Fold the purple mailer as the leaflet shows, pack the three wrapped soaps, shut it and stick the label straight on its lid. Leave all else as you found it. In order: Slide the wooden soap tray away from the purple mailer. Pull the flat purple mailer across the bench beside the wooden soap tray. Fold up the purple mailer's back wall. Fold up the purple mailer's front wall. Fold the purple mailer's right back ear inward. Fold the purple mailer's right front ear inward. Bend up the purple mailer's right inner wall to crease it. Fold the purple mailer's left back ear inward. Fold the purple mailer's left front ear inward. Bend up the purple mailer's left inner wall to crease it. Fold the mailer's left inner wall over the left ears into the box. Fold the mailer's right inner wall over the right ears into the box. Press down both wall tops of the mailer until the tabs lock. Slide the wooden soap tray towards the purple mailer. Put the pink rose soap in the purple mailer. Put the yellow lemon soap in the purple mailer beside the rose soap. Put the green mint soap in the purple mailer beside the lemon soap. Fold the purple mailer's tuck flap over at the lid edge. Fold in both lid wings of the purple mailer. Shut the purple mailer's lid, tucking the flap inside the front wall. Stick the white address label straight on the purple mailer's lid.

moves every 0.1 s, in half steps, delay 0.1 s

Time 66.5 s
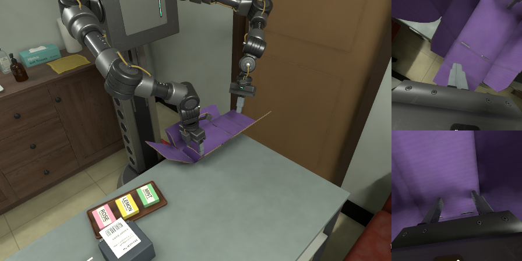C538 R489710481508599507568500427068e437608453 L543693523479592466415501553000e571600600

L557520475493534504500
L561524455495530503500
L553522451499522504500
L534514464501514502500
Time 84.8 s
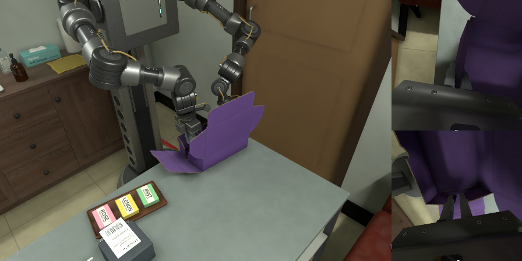C538 R489688464506600506564500423015e432593444 L535704499529588463422500438009e553620573

R531498475499486498500 L514506498500484500500
R517500485 L510508497
R508500492500496500500
hold
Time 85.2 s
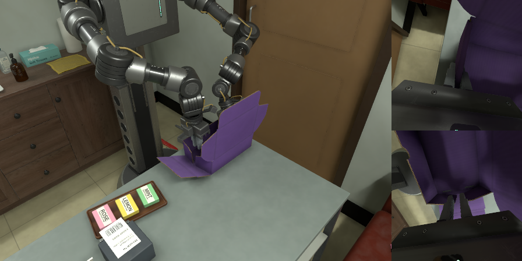C538 R493688461507600506569500427015e435592446 L537704498532588465426500433009e552620572

hold
hold
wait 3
R501504498
hold
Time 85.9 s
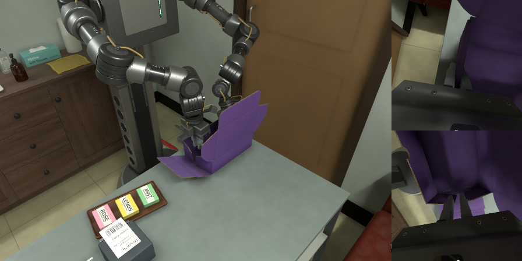C538 R493688461506600506569500428015e436592446 L537704498532588465426500433009e552620572

hold
R502500499
hold
R499500498500502500500
R483492492503514495500
R467482484508526490500
